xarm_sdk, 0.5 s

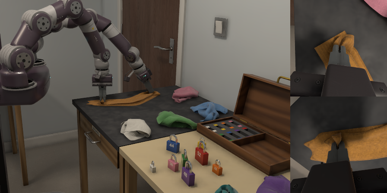R 397 50 839, 0 0 -100, 100 -9 0, 4. L 655 147 845, 46 7 -88, 15 -99 0, 3. Base. Camera 314 -1503 1363, 18 93 -31, 98 -18 2
right.set_servo_cartesian([396.8, 50.2, 838.6, 179.9, -0.1, 84.6])
right.set_gripper_position(36)
left.set_servo_cartesian([654.8, 147.2, 844.9, -179.9, -28.0, 8.9])
left.set_gripper_position(27)
base.move(0.0, 0.0, 0.0)

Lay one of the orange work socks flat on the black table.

right.set_servo_cartesian([396.2, 45.7, 836.0, 179.7, -0.6, 84.6])
right.set_gripper_position(172)
left.set_servo_cartesian([653.7, 149.1, 841.2, -180.3, -28.4, 9.0])
left.set_gripper_position(163)
base.move(-0.3, 0.1, 0.0)
